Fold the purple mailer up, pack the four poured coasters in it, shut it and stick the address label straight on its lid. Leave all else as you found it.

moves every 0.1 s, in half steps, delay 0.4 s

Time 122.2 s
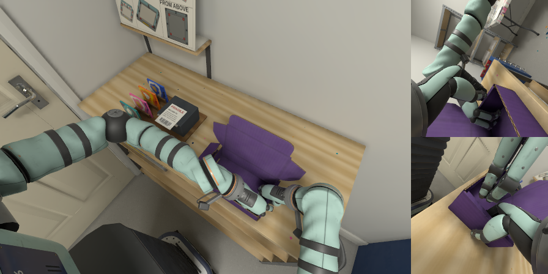C557 R541658292506600503420503559005t513531604i517548603m503549604e536623212 L532641283542590510422529556000t511465604i515459605m503460604e433605328

L502522501t501496498i500502499
L501528503
L501530503
hold
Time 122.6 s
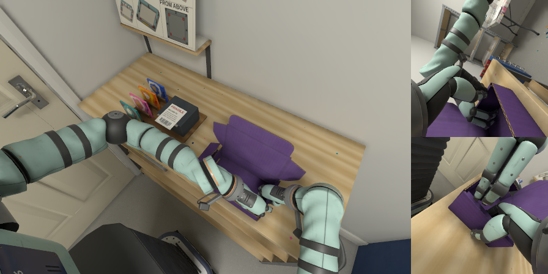C557 R541658292506600503420503559005t513531604i517548603m503549604e536623212 L532643283542590510423530556000t512466604i518458605m504459605e433606327

L503532502
hold
L502534504
hold
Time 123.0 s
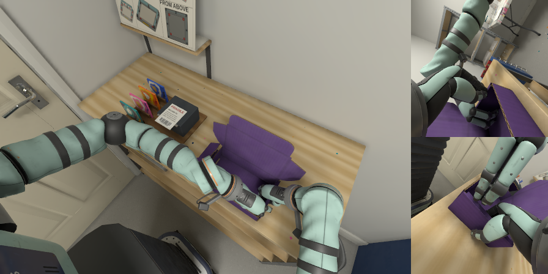C557 R541658292506600503420503559005t512531604i517548604m504548605e536623212 L532643283543590509423531556000t512465604i518458605m504459605e432607327

hold
R503504499t501508497i500498499m500497499
R503498499500500500500t500501500i500499500m500499500
R502496501t500499500i500501500m500501500
R502494501t500498500i500501500m500502500
Rt500498500i500502500m500502500
Rt500498500i500503500m500503500
